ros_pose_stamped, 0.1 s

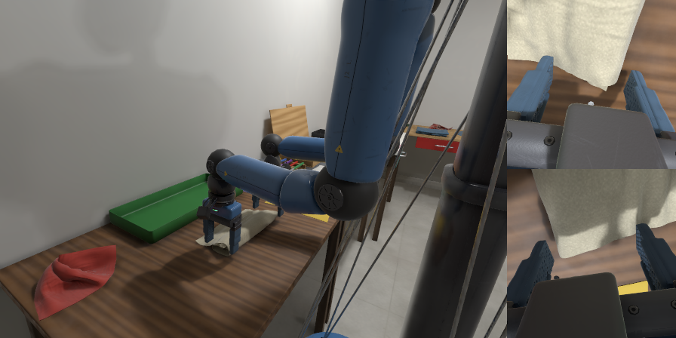R 391 -109 35, 0 0 -100, 100 0 0, 88. L 392 144 34, 1 0 -100, -100 0 -1, 76. Base. Camera -2 626 456, 50 -80 -32, -84 -54 4
right_pose: {position: {x: 0.3912, y: -0.1088, z: 0.0350}, orientation: {x: -0.706, y: -0.708, z: -0.002, w: 0.000}}
right_gripper: {position: 0.0882}
left_pose: {position: {x: 0.3918, y: 0.1439, z: 0.0339}, orientation: {x: -0.708, y: 0.706, z: -0.002, w: 0.003}}
left_gripper: {position: 0.0761}
base: {forward: 0.0000, left: 0.0000, turn_left: 0.000}

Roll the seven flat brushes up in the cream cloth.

right_pose: {position: {x: 0.3911, y: -0.1078, z: 0.0258}, orientation: {x: -0.706, y: -0.708, z: -0.002, w: 0.001}}
left_pose: {position: {x: 0.3917, y: 0.1435, z: 0.0255}, orientation: {x: -0.708, y: 0.706, z: -0.003, w: 0.002}}
base: {forward: 0.0000, left: 0.0001, turn_left: 0.000}
